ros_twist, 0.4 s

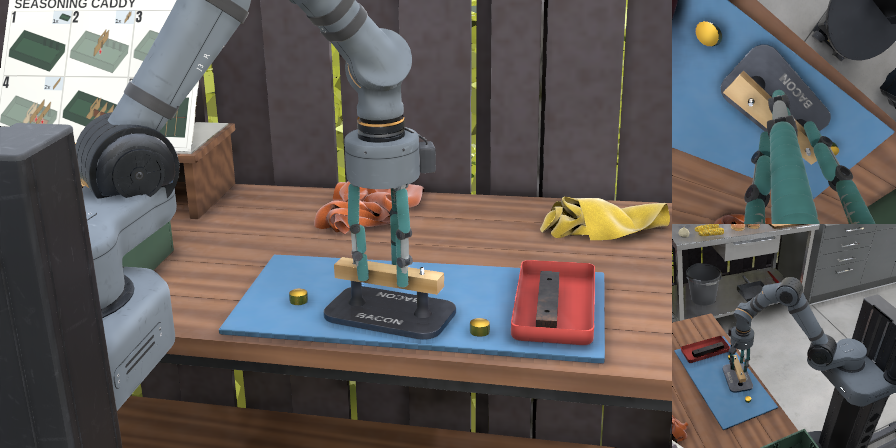R 447 -275 87, 1 -1 -100, -98 19 -1, 54. Camera -795 -570 674, 89 26 -37, 26 -96 -5

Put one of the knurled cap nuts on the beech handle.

twist: {linear: {x: -0.011, y: -0.068, z: 0.166}, angular: {x: 0.01, y: 0.01, z: 1.09}}
gripper: {position: 0.041}
